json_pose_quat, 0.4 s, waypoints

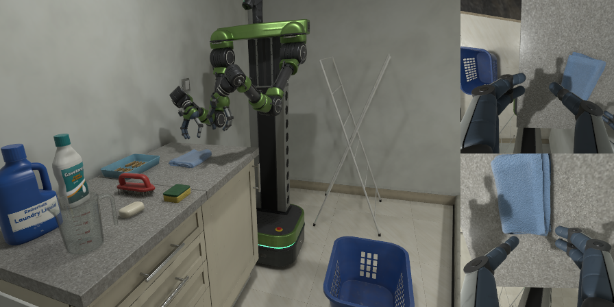R 544 -203 976, 25 14 -96, -8 -98 -16, 58, tips 0 -39 145, 12 37 146, -12 37 147. L 680 30 1062, 9 -5 -99, 3 -100 5, 38, tips 0 28 146, 12 -27 147, -12 -27 146. Camera 1941 680 1372, -86 -41 -30, -41 91 -7
{"right": {"position": [0.544, -0.203, 0.976], "rotation": [0.075, -0.988, 0.051, -0.122], "gripper": 0.058, "thumb": [0.000, -0.039, 0.145], "index": [0.012, 0.037, 0.146], "middle": [-0.012, 0.037, 0.147]}, "left": {"position": [0.680, 0.030, 1.062], "rotation": [0.024, 0.999, 0.014, 0.046], "gripper": 0.038, "thumb": [0.000, 0.028, 0.146], "index": [0.012, -0.027, 0.147], "middle": [-0.012, -0.027, 0.146]}}

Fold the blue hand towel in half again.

{"right": {"position": [0.515, -0.267, 1.033], "rotation": [0.160, -0.966, 0.104, -0.174], "gripper": 0.060, "index": [0.012, 0.038, 0.146], "middle": [-0.012, 0.038, 0.147]}, "left": {"thumb": [0.000, 0.027, 0.146], "index": [0.012, -0.026, 0.146]}}
